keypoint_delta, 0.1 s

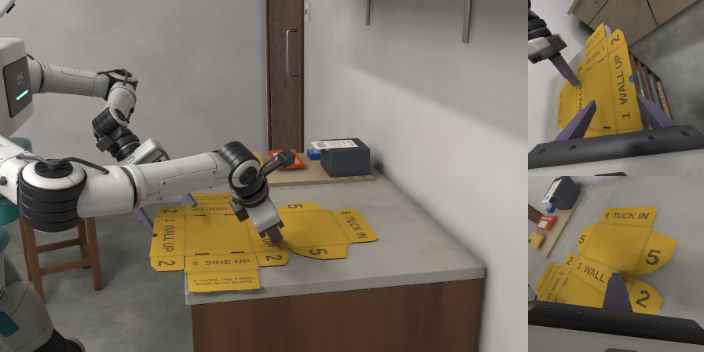R 12 475 1088, 24 76 60, 38 49 -78, 0. L -208 467 1183, 57 71 -43, -81 58 -11, 95. Base. Camera 1337, -1 31 95, 100 2 0

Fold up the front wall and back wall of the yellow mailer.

R499502500499502500499502500 L500500499530481506478517500 B500500500
